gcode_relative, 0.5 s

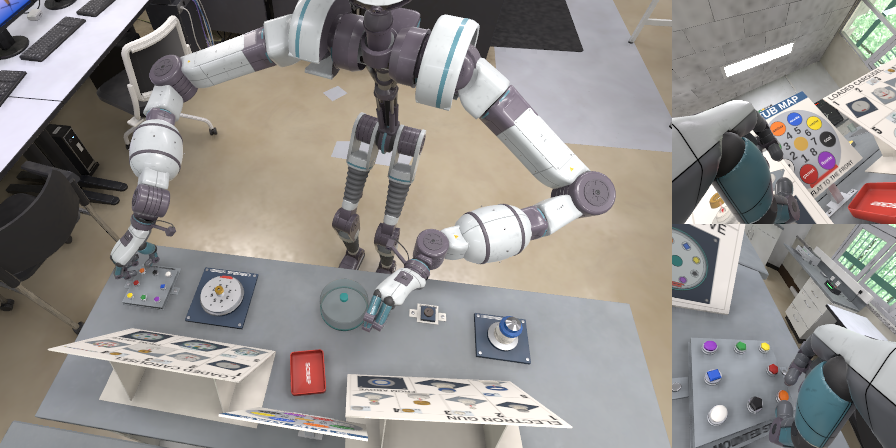R 758 -476 23, 5 -4 -100, 90 -42 6, 12, tips 24 35 133, 26 81 135, 9 54 93. L 701 249 174, 76 -13 -64, -63 12 -77, 14, tips 24 -34 133, 26 -83 136, 9 -54 93. Camera 1059 344 1104, -53 -26 -81, -42 91 -2

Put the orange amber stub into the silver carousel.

T1 G91 G1 X0.8 Y0.7 Z-10.8 A0.0 B0.0 C0.0 S11.0
T2 G91 G1 X0.0 Y-0.1 Z0.0 A0.0 B0.0 C0.0 S14.7
